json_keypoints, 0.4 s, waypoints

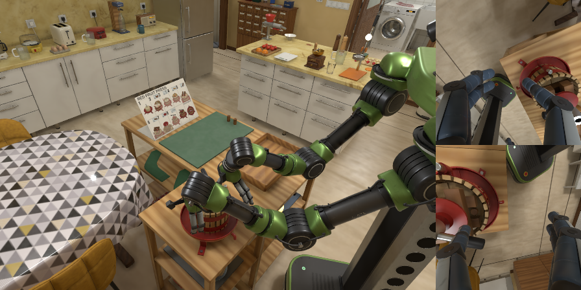R 586 123 1052, -20 8 -98, -88 43 21, 126, tips 0 -75 145, 12 74 147, -12 74 147. L 693 286 1075, -1 2 -100, 50 -86 -2, 47, tips 0 33 146, 12 -31 147, -12 -31 147. Base. Camera 508 848 1844, 15 -78 -60, -98 -21 2
{"right": {"points": [609.2, 113.1, 1169.3, 649.5, 91.0, 1036.6, 521.5, 154.2, 1067.5], "thumb": [0.0, -74.8, 145.3], "index": [11.5, 73.6, 146.6], "middle": [-11.5, 73.7, 146.9]}, "left": {"points": [693.6, 283.8, 1195.4, 709.5, 257.5, 1074.8, 676.0, 314.9, 1076.2], "thumb": [0.0, 32.5, 145.7], "index": [11.5, -31.2, 147.1], "middle": [-11.5, -31.1, 147.0]}, "base": [0.0, 0.0, 0.000]}

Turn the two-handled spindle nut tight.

{"right": {"points": [697.1, 103.5, 1167.7, 738.8, 85.0, 1034.8, 607.5, 140.8, 1066.1], "thumb": [0.0, -74.4, 145.2], "index": [11.5, 73.2, 147.2], "middle": [-11.5, 73.6, 146.9]}, "left": {"points": [694.3, 283.9, 1195.0, 710.1, 257.6, 1074.3, 676.5, 315.1, 1075.8], "thumb": [0.0, 32.7, 145.7], "index": [11.5, -31.4, 147.0], "middle": [-11.5, -31.7, 147.0]}, "base": [0.0, 0.1, 0.000]}
